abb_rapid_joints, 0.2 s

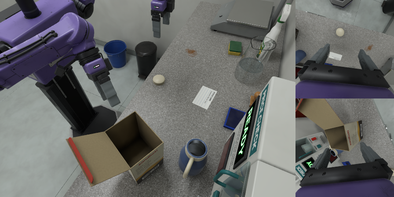R joints 121 40 83 103 39 120 135, 555 -185 280, 51 -28 -81, -73 37 -58, 94. L joints 153 11 20 75 12 -99 50, 549 206 293, 0 0 -100, -6 100 0, 91. Torso joints 771. Camera 838 -411 718, -32 51 -80, 88 47 -6
T_ROB_R: MoveAbsJ [120.7,40.1,82.9,103.5,39.0,120.3,135.0], vmax, fine, tool0;
T_ROB_R: g_MoveTo 94.0;
T_ROB_L: MoveAbsJ [153.2,10.6,19.7,75.4,12.1,-98.7,49.7], vmax, fine, tool0;
T_ROB_L: g_MoveTo 90.9;
Set_torso [771.3];

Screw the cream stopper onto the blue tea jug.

T_ROB_R: MoveAbsJ [119.4,28.0,76.2,90.6,32.1,107.6,118.7], vmax, fine, tool0;
T_ROB_L: MoveAbsJ [153.1,5.0,14.2,79.5,15.4,-90.0,66.9], vmax, fine, tool0;
T_ROB_L: g_MoveTo 87.9;
